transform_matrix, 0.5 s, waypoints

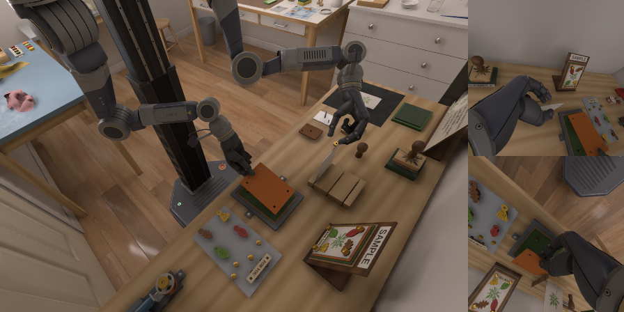R 418 -28 878, 96 2 -27, -27 -1 -96, 0, tips 17 41 124, 24 53 126, 9 52 125, -10 43 56, -22 42 51. L 571 177 977, -11 -82 -56, -97 -4 23, 19, tips 15 -30 124, 23 -64 125, 6 -64 125, -10 -40 66, -22 -39 59. Base. Camera 723 -316 1484, -50 39 -77, 71 70 -11
right matrix: 0.022 -0.272 0.962 0.418 -1.000 -0.007 0.021 -0.028 0.001 -0.962 -0.272 0.878; gripper: 0.000; thumb: 0.017 0.041 0.124; index: 0.024 0.053 0.126; middle: 0.009 0.052 0.125; ring: -0.010 0.043 0.056; little: -0.022 0.042 0.051
left matrix: 0.213 -0.971 -0.106 0.571 -0.573 -0.036 -0.819 0.177 0.792 0.235 -0.564 0.977; gripper: 0.019; thumb: 0.015 -0.030 0.124; index: 0.023 -0.064 0.125; middle: 0.006 -0.064 0.125; ring: -0.010 -0.040 0.066; little: -0.022 -0.039 0.059
base: 0.000 0.000 0.000

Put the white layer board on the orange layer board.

right matrix: 0.024 -0.279 0.960 0.417 -1.000 -0.007 0.023 -0.028 0.000 -0.960 -0.279 0.867; thumb: 0.020 0.065 0.113; index: 0.021 0.040 0.120; middle: 0.005 0.040 0.118; ring: -0.011 0.042 0.056; little: -0.021 0.042 0.051
left matrix: 0.046 -0.998 -0.032 0.578 -0.601 -0.002 -0.799 0.204 0.798 0.056 -0.600 0.950; little: -0.021 -0.039 0.059
